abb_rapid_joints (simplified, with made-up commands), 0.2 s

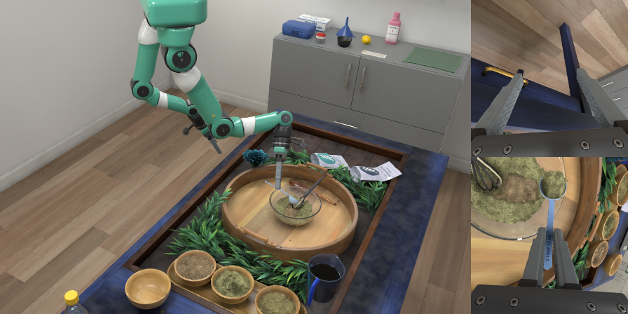R joints 1 21 75 144 107 23, 322 -340 908, -22 -56 -80, -44 -67 59, 11. L joints 0 -22 90 0 -39 0, 238 200 755, 48 0 -88, 0 100 0, 80. Torso joints 386. Base. Camera -253 -1595 1941, 26 79 -56, 96 -29 4
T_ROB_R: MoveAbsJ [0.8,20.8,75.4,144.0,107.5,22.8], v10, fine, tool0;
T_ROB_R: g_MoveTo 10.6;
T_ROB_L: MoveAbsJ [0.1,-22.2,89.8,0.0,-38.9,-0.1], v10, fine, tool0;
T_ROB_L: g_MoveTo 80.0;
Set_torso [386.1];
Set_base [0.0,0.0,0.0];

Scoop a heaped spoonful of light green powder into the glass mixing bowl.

T_ROB_R: MoveAbsJ [-2.3,21.8,68.2,137.6,105.8,16.5], v150, fine, tool0;
T_ROB_R: g_MoveTo 0.2;
T_ROB_L: MoveAbsJ [0.2,-22.2,89.8,0.1,-39.0,-0.3], v10, fine, tool0;
Set_base [0.1,0.2,0.0];
